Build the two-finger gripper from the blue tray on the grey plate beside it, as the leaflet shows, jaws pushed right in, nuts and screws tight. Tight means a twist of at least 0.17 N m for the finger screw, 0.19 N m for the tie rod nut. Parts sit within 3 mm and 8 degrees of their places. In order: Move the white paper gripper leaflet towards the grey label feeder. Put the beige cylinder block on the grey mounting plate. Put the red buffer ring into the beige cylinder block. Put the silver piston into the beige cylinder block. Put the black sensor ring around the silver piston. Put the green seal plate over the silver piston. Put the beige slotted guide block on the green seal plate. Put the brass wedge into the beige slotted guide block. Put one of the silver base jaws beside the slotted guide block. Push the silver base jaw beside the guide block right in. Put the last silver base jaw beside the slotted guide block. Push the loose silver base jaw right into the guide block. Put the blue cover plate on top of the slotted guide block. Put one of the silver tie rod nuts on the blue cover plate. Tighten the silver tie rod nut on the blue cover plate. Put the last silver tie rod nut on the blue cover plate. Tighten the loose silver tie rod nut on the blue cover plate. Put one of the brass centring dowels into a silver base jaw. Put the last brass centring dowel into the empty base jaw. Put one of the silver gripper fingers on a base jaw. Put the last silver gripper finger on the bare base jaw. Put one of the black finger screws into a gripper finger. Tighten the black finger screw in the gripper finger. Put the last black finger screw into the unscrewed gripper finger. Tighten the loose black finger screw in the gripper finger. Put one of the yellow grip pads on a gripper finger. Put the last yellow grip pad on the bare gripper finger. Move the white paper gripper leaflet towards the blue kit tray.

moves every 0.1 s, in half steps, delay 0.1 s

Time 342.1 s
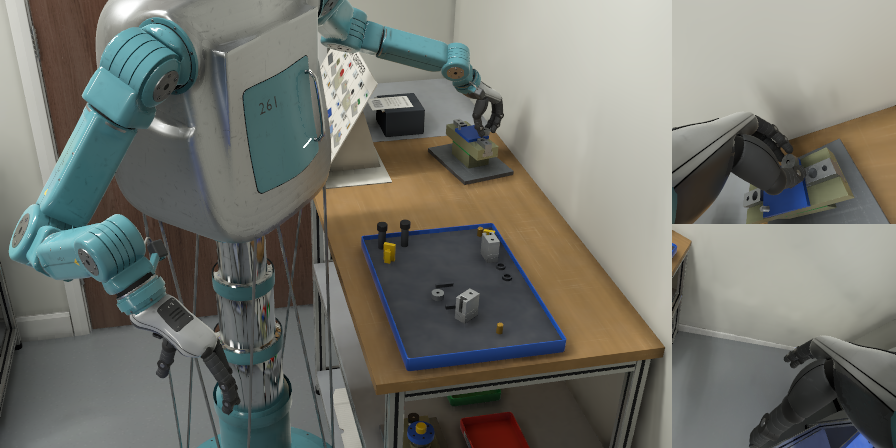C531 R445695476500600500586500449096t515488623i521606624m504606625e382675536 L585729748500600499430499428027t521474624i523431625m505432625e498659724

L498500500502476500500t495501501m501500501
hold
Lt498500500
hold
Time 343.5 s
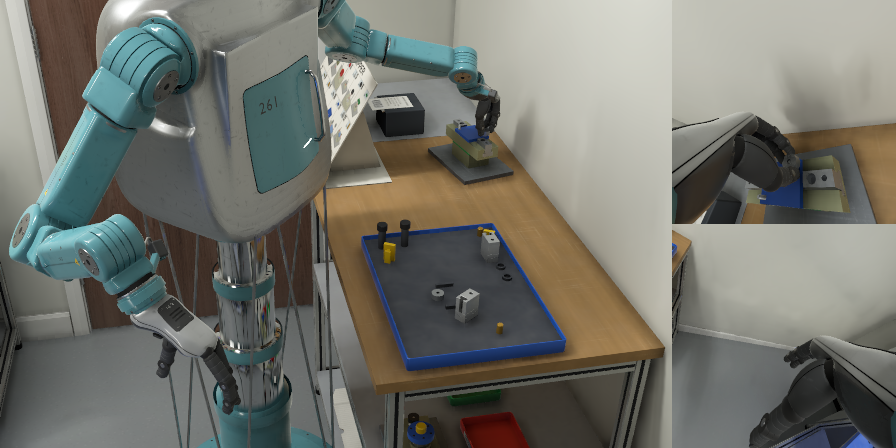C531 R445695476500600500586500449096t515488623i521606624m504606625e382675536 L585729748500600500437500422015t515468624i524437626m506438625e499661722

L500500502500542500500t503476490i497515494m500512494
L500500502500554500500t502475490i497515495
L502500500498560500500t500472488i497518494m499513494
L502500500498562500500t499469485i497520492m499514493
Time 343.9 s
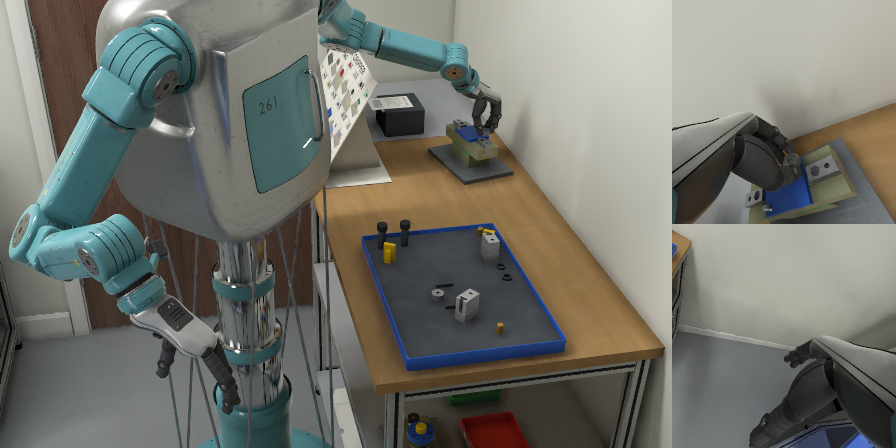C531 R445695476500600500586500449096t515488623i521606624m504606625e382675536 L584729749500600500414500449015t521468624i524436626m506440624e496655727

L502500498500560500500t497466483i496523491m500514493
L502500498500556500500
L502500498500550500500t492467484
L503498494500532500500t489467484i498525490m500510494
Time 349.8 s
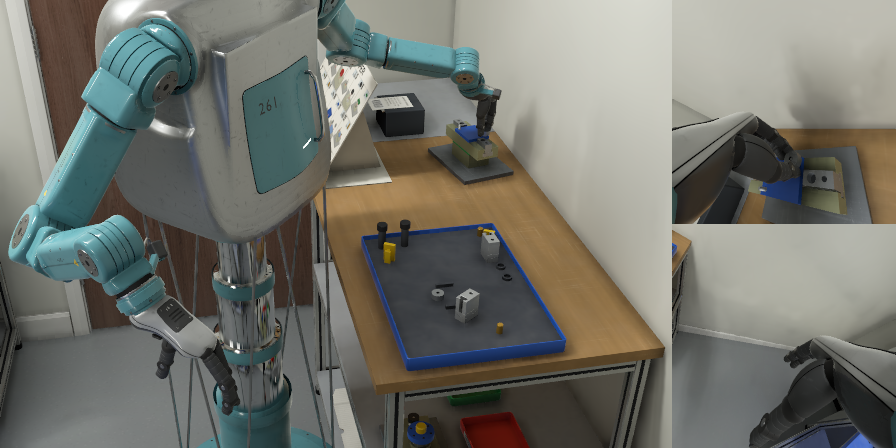C531 R445696476500600500586500449096t515488623i521606624m504606625e382676536 L584729748500600500443500418018t517465626i521433628m507432626e499662722

L501502506500520500500
hold
hold
L504502503502516500500e498486510
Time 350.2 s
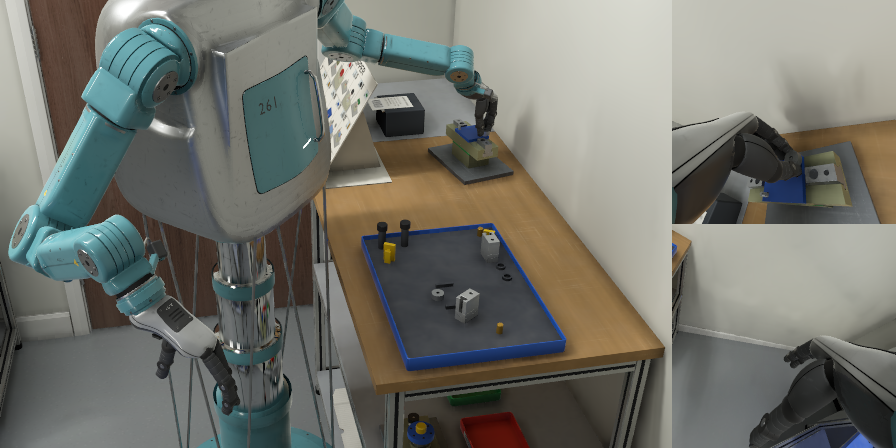C531 R445696476500600500586500449096t515488623i521606624m504606625e382676536 L583729749500600500436500423018t519465626i521432628m507432626e497661723

L504502503502528500500
L502502502500534500500
L502502502500532500500
L504502503500522500500
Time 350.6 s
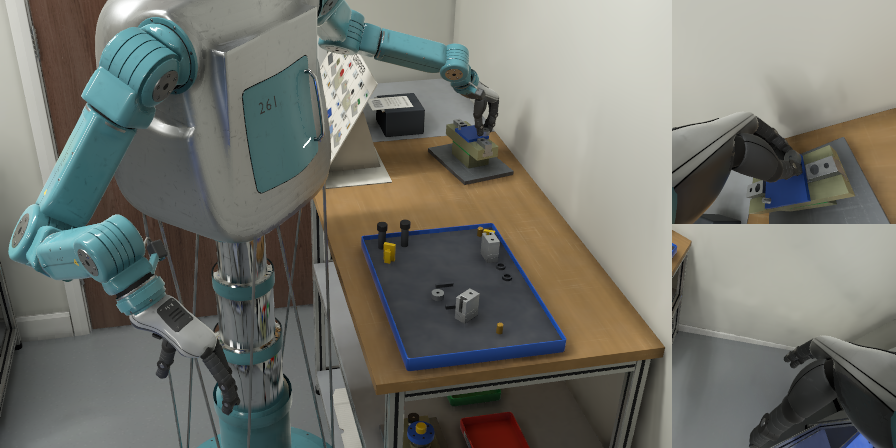C531 R445695476500600500586500449096t515488623i521606624m504606625e382675536 L583729749500600500422500438018t521464626i521431628m507432626e496657726

hold
hold
hold
L504502503500494500500t496496498i500510498
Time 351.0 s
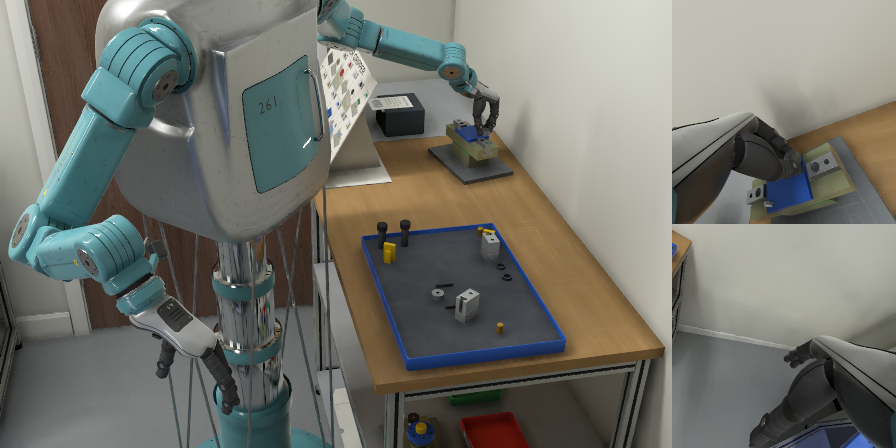C531 R445696476500600500586500449096t515488623i521606624m504606625e382675536 L583729749500600500420500441018t521464626i520431628m507432626e496656727

L504502503500484500500t500499500i500500501
L504502501500474500500t500501500i500499500m500499500
L502502500500468500500i500497500m500498500
L502498500500470498500t500500499i499496499m500497500
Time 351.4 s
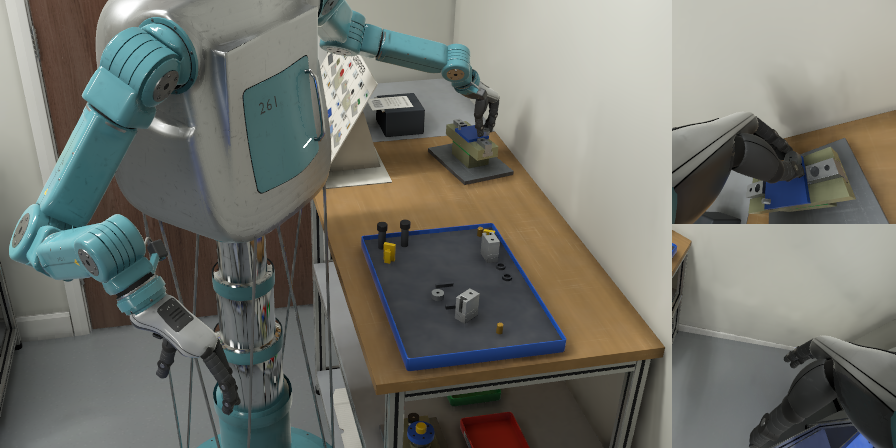C531 R445695476500600500586500449096t515488623i521606624m504606625e382675536 L584729749500600500431500428023t521468627i520430629m507431626e497659724

L502492502500474500500t500500499m500496500
L504484503500480500500t498509498i501496498m500492500
L504478501500484500500t496509498i503499499m500494500
L502472500t494507498i503503499m500498500
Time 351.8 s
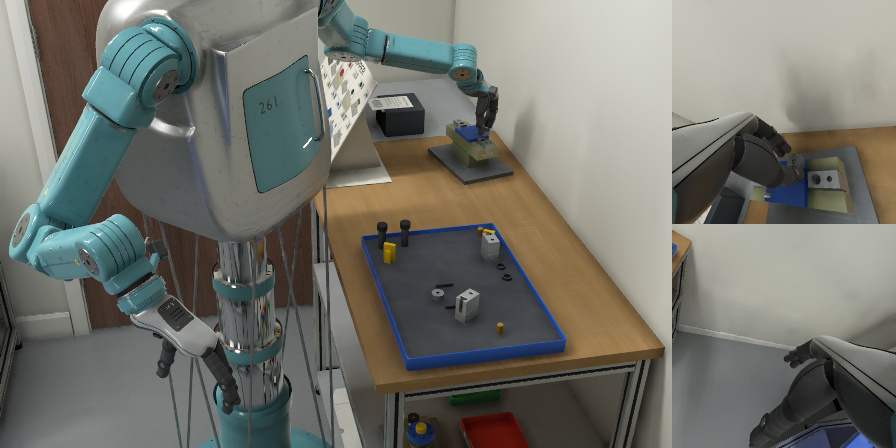C531 R445695476500600500586500449096t515488623i521606624m504606625e382675536 L584726749500600500443500418035t519475625i521426627m507423626e499661722

L500470500t496501499i502504499m500502500
L500480500t498498500i501504499m500504500
Li501502499m500504500
Lm500504499
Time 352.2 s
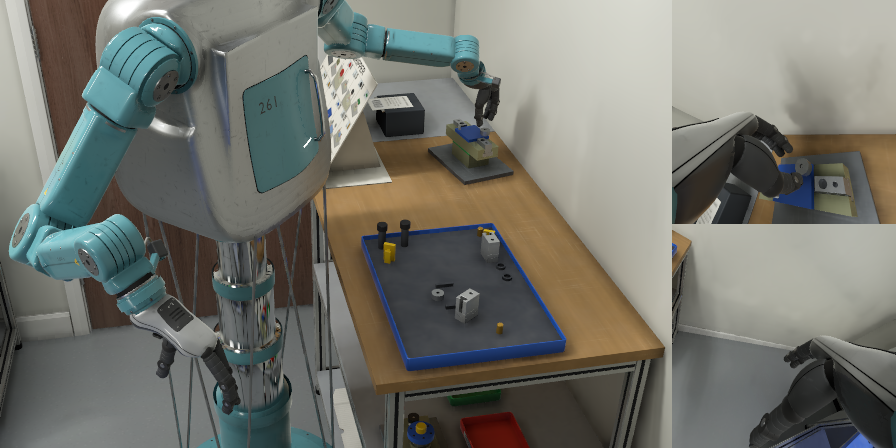C531 R445695476500600500586500449096t515488623i521606624m504606625e382675536 L584722749500600500444500417032t515476624i523431626m507427626e498659723

L500500500t500499500m500504500
Lm500504500
hold
Lt500502500i500498500m500498500
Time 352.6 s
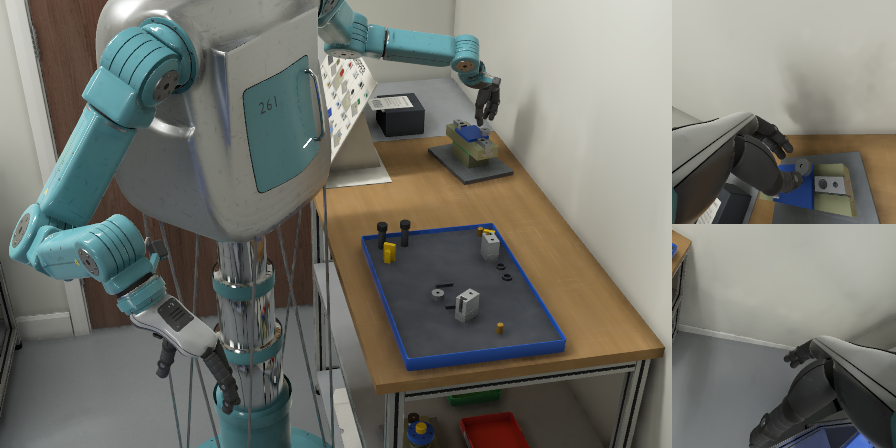C531 R445695476500600500586500449096t515488623i521606624m504606625e382675536 L584722749500600500444500417029t515475624i524431626m507431625e498659724

Lt500508500i500492500m500492500
Lt500513500i500487500m500487500
Lt500517500i500484500m500484500
Lt500518500i500483500m500483500
Lt500518500i500484500m500483500
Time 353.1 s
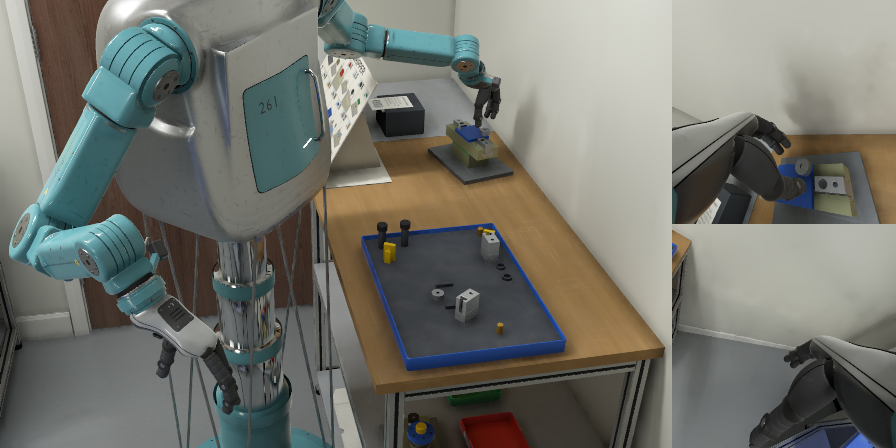C531 R445695476500600500586500449096t515488623i521606624m504606625e382675536 L584722749500600500444500417060t515490625i524415626m507415626e498659724

Lt500518499i500487500m500483500
Lt500513498i500491499m500487499
Li500493499
Li500494499
